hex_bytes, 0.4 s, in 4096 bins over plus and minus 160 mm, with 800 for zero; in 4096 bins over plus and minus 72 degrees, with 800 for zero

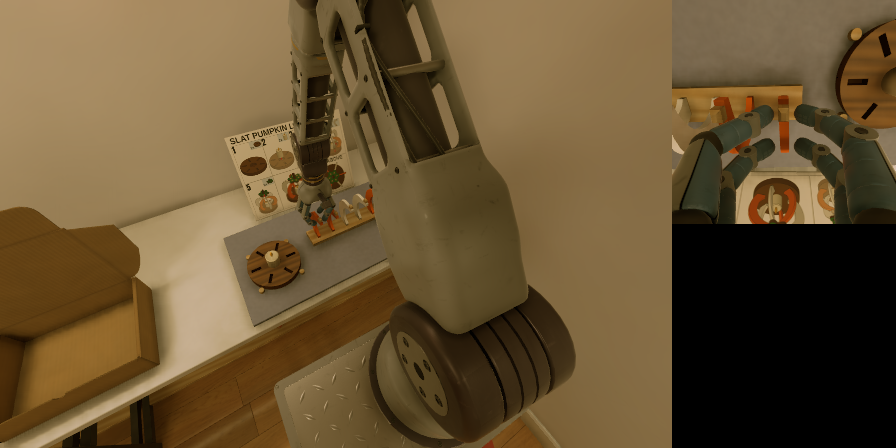R -60 611 529, 0 100 0, -87 0 -48, 18, tips 19 -16 147, 18 18 147, -18 18 147, -18 -17 147. Base. Head -27 51. Camera 746, 0 78 63, 100 0 0

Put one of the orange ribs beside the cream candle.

7FB800824800800800F998008528008007B78018007B7801800849801800800800800800
